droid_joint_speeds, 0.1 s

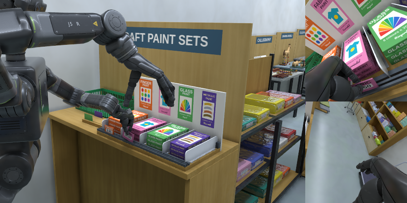R joints 4 122 18 119 106 -61 40, 383 -327 404, 0 0 -100, 100 0 0, 96, tips 15 -12 123, 21 106 124, 4 106 125, -13 107 122, -28 104 102. L joints 38 49 -58 122 12 -107 93, 420 292 78, 8 14 -99, -72 -68 -15, 0, tips 16 -38 124, 17 -51 126, 7 -45 63, -10 -43 56, -22 -42 51. Torso joints 379. Base. Camera 221 -1077 613, 22 94 -26, 97 -22 2

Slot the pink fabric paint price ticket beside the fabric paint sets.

[0.00, 0.00, 0.00, 0.00, 0.00, 0.00, 0.00, 0.00, 0.000, 0.000, 0.000, 0.000, 0.000, 0.000, 0.000, 0.000, 0.000, 0.000, 0.000, 0.000, 0.000, 0.000, 0.000, -0.21, 0.15, 0.13, 0.08, 0.00, 0.33, 0.26, 1.00, 0.000, 0.000, 0.000, 0.000, 0.000, 0.000, 0.000, 0.000, 0.000, 0.000, 0.000, 0.000, 0.000, 0.000, 0.000, 0.000, 0.000, 0.000, 0.00]
